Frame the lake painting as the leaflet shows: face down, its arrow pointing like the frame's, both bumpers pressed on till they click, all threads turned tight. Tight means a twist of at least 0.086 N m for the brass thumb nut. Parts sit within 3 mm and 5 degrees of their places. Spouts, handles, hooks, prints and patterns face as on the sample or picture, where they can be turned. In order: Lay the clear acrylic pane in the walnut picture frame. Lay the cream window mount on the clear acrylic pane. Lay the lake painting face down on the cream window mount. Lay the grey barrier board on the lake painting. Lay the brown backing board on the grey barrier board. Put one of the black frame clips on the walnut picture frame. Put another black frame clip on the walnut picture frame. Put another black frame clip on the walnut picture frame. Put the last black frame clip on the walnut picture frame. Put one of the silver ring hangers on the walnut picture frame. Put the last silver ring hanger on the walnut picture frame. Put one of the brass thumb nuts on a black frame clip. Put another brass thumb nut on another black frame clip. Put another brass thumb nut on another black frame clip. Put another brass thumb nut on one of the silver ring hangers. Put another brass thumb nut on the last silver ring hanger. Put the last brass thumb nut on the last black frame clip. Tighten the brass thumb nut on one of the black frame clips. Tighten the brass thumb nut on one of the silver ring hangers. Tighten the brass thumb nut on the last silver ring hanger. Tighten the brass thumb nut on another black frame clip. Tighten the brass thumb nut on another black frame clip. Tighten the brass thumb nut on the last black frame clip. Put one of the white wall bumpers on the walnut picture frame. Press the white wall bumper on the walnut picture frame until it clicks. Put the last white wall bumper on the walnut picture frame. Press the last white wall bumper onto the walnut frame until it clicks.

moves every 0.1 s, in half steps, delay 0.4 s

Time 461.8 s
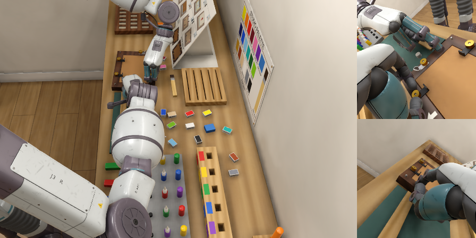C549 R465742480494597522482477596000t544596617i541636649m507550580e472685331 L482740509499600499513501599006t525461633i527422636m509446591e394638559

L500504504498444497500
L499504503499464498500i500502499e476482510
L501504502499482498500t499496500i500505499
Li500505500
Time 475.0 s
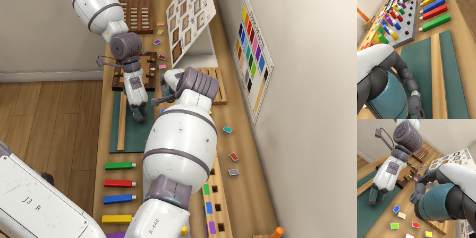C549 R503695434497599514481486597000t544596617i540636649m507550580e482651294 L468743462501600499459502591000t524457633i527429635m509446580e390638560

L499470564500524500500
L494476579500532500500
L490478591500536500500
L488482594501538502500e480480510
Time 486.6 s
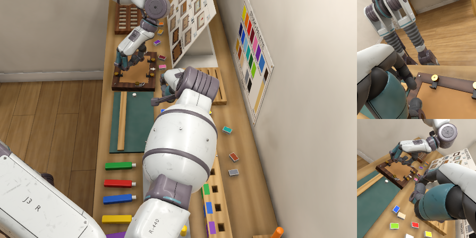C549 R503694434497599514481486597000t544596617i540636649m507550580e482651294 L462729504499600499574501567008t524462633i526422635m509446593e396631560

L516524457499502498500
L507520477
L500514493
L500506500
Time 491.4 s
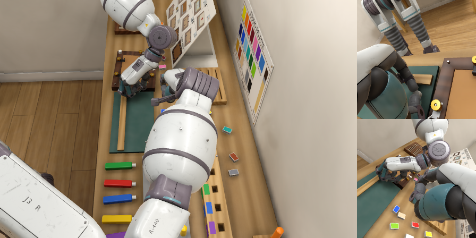C549 R503695434497599514481486597000t544596617i540636649m507550580e482651294 L464739486498600499576502564000t525455633i527428635m509445579e404638555

L457510522498490501500
L472514515500492500500
L485514507
L493510504
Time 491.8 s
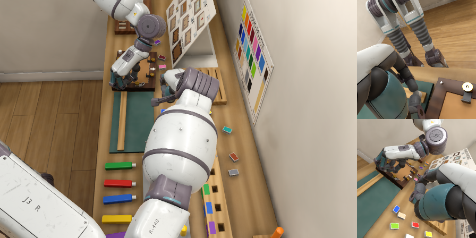C549 R503695434497599514481486597000t544596617i540636649m507550580e481651294 L454734491499600499570501572000t525455633i527428635m509444578e390634562

L498506501
hold
hold
hold
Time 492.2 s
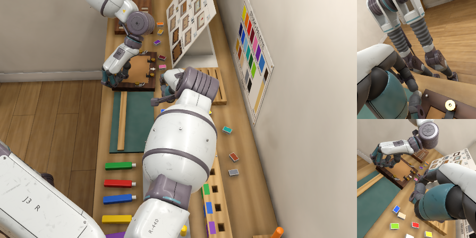C549 R503695434497599514481486597000t544596617i540636649m507550580e482651294 L448737494499600499566502575000t525455633i527428635m509444578e386634563

L497498507
L494498513e496490505
L493500511
L495504508
L498504504
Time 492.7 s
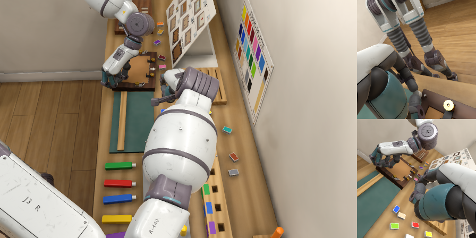C549 R503695434497599514481486597000t544596617i540636649m507550580e482651294 L448737494499600499566502575000t525455633i527428635m509444578e385634563

L501504502
L500506500
L500508500
L500508500
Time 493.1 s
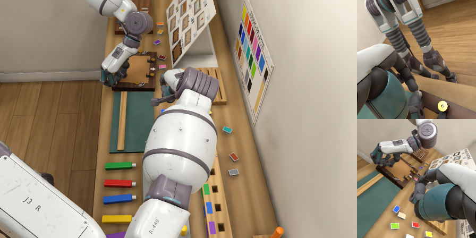C549 R503695434497599514481486597000t544596617i540636649m507550580e482651294 L447738496499600499566502575000t525455633i527428635m509444578e384633564

L500508500t501496498i501504498
Lt500499499i500502499
Lt500501500i500499500
hold
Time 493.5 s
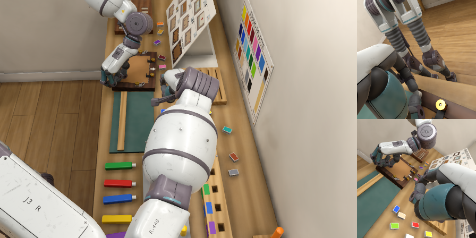C549 R503695434497599514481486597000t544596617i540636649m507550580e482651294 L447739497499600499566502575000t525455633i527428635m509444578e385634563

Lt500502501i500499500
Li500499500
Lt500504501i499497500
Lt500508500i499492499m500501504
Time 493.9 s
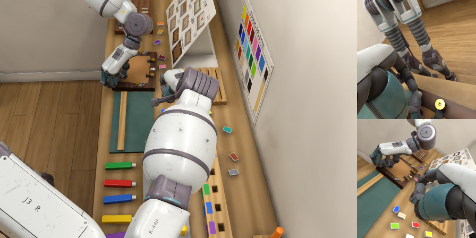C549 R503695434497599514481486597000t544596617i540636649m507550580e482651294 L447739497499600499566502575000t524456632i527427635m509444578e385634563

Lt500506500i499493500m500500507
Li500496500m500500507
Lm500500508
L499492498i500501500m500500507
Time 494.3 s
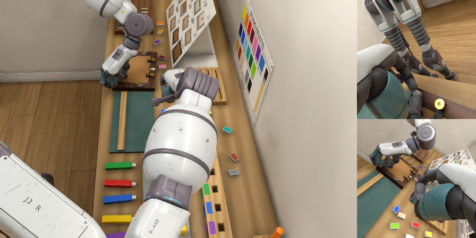C549 R503695434497599514481486597000t544596617i540636649m507550580e482651294 L447740497499600499566502575004t524458633i527425636m509444578e385634563

L501484497m500501506
L507478496
L509478492
L513482490m500500501
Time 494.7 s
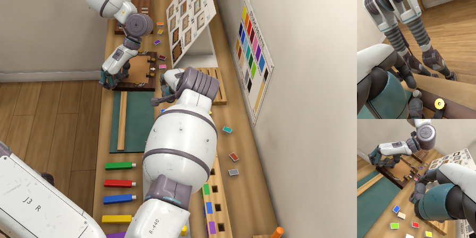C549 R503695434497599514481486597000t544596617i540636649m507550580e482651294 L447740497499600499566502575011t524463633i526419635m509445588e385634563

L513488490
L507494493
hold
L500500500
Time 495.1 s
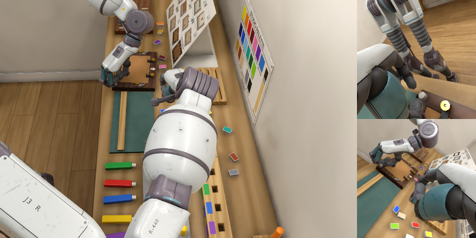C549 R503695434497599514481486597000t544596617i540636649m507550580e482651294 L448735495499600499566502575010t524464633i526420635m509446592e385633564

hold
Lt500499500i500502500
L497502502t500496500i501505500
L493504507
L489506509t500496500i501505500
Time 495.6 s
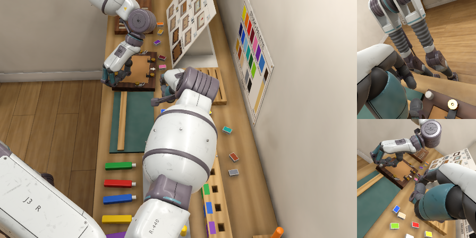C549 R503695434497599514481486597000t544596617i540636649m507550580e482651294 L450734494499600499566502575010t524464633i526420635m509446593e387633563

L486506508i500505500
L488506507t500498500i500505500
L491506508t499497500i500505500
Lt500496500i501505500
L498502501t500496500i501505500
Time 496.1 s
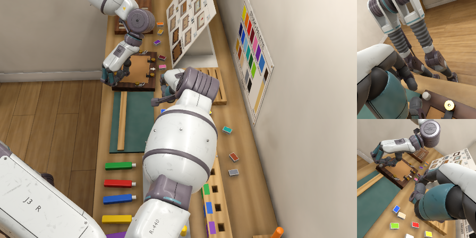C549 R503695434497599514481486597000t544596617i540636649m507550580e482651294 L448735495499600499566502575004t524460633i527426635m509446593e384633564

L500504500t500496500
L500508500t500496500i500503500
Lt500496500
Lt500496500i500501500
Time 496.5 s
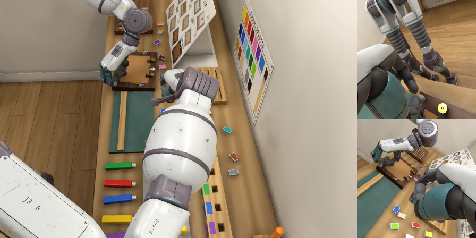C549 R503695434497599514481486597000t544596617i540636649m507550580e482651294 L446736497499600499566502575000t524456633i528432635m509446593e383633564

Lt500499499i500502499
Lt500498498i500503498m500500496
hold
L500506500i500502499m500500496
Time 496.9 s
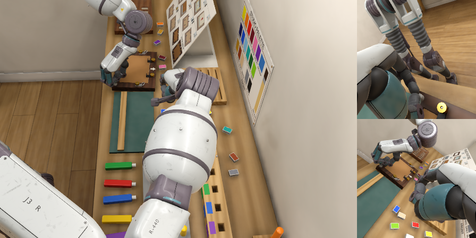C549 R503695434497599514481486597000t544596617i540636649m507550580e482651294 L446737497499600499566502575000t524452634i528434636m509446593e383633564

L500512500m500500496
L500514500
L500514500
L500520500t501492497i501507497
L501524502t502487494i502512494m500500498
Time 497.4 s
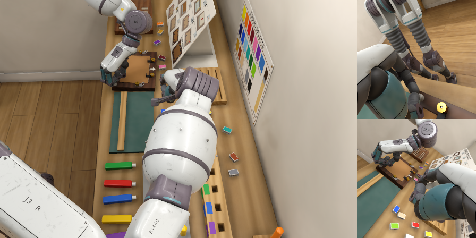C549 R503695434497599514481486597000t544596617i540636649m507550580e482651294 L446738497499600499566502575000t524452633i528435635m509446589e384634564

L499528503t503484493i503514493m500500496
L500530504
L500532504m500500496
Lm500499497
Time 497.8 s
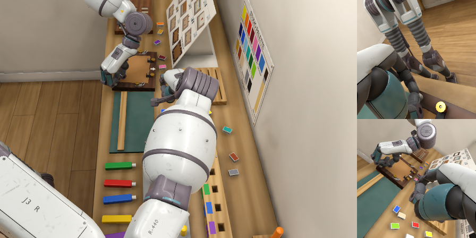C549 R502695434497599514481486597000t544596617i540636649m507550580e481651294 L446739496499600499566502575000t524451631i528436633m509446586e384634563

L501534502m500499497
hold
hold
L500534504
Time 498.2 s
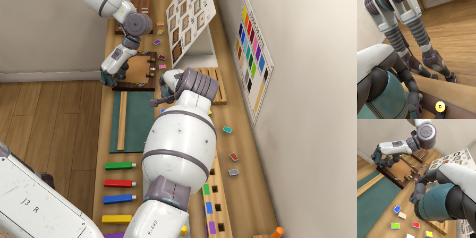C549 R502695434497599514481486597000t544596617i540636649m507550580e481651294 L446739496499600499566501575000t524451631i528436632m509445581e384634563

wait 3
L501520502
L501506502t503485494
L502492503t502491496i501506497m500500503
L501482502t501503500i499493501m500502508
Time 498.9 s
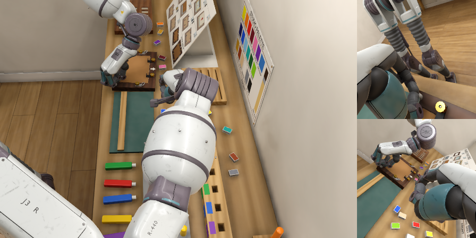C549 R502695434497599514481486597000t544596617i540636649m507550580e482651294 L446739496499600499566501575000t524451630i528436632m509444579e384635563

L507474496t501512502i498484501m500501509
L510476489t500513503i498484502
L512488485t500510502m500500503
L512498488m500500505
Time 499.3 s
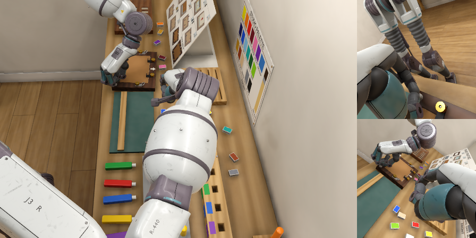C549 R503694434497599514481486597000t544596617i540636649m507550580e482651294 L447737497499600499566502575000t524451632i528436633m509445582e383634564

hold
L502502499
hold
hold
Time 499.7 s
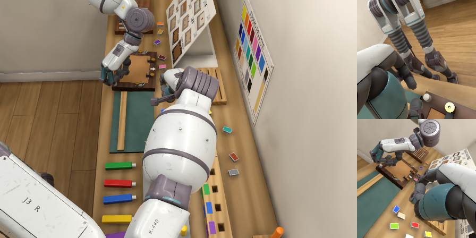C549 R503694434497599514481486597000t544596617i540636649m507550580e482651294 L449733494499600499566501575010t524463634i526420635m509446589e385633564

hold
hold
hold
L499504498
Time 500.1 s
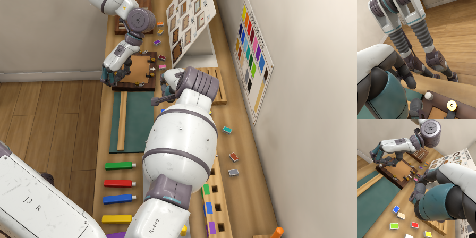C549 R503694434497599514481486597000t544596617i540636649m507550580e482651294 L449733494499600499566502575010t524463634i526420635m509446592e385633563

hold
hold
hold
L500494500
L500484500
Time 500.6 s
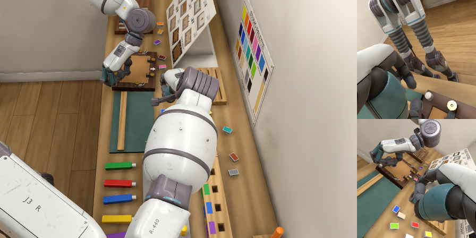C549 R503694434497599514481486597000t544596617i540636649m507550580e482651294 L449734494499600499566502575010t524463634i526420635m509446592e386633563

L498466497
L494450490
L490432480t500504500i500496500
L486422469t500508500i499493500e492466510
L481414458t500511500i499490500
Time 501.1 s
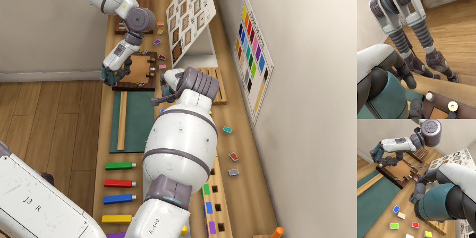C549 R503694434497599514481486597000t544596617i540636649m507550580e482651294 L449731494499600499566502575010t524463634i526420635m509446592e385632564

L477416448t499511502i498490501
L473428444t500507501
L475444447
L482464459t500501500
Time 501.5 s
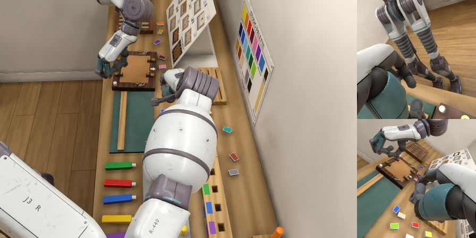C549 R503694434497599514481486597000t544596617i540636649m507550580e482651294 L447715489500600499566501575018t524468634i526415635m509446593e383625566

L488480472
L494492487
hold
hold
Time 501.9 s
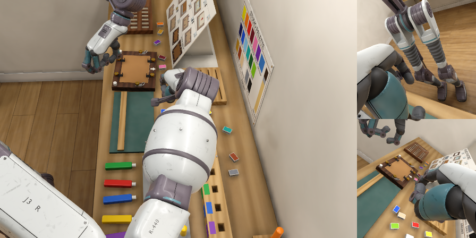C549 R503695434497599514481486597000t544596617i540636649m507550580e482651294 L441701477500600500566501575030t524477635i524407636m509446593e383622567

L500500500498500501500
hold
hold
hold
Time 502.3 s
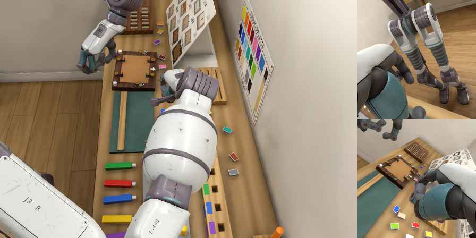C549 R503695434497599514481486597000t544596617i540636649m507550580e482651294 L440699475499600499566501575030t524477635i524407636m509446593e383622567

hold
hold
hold
hold
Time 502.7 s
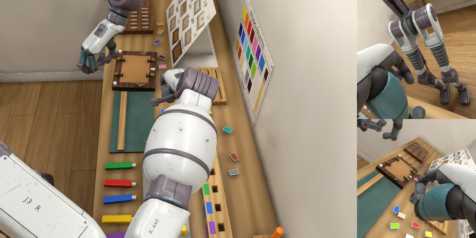C549 R503695434497599514481486597000t544596617i540636649m507550580e482651294 L440699475499600498566502575030t524477635i524407636m509446593e383622567

hold
hold
hold
hold
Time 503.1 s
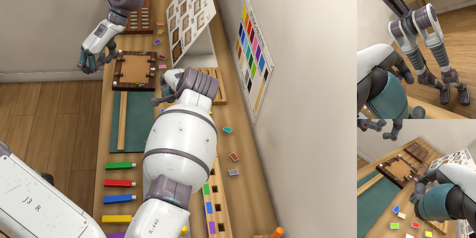C549 R503695434497599514481486597000t544596617i540636649m507550580e482651294 L440699475499600498566502575030t524477635i524407636m509446593e383622567

hold
hold
hold
hold
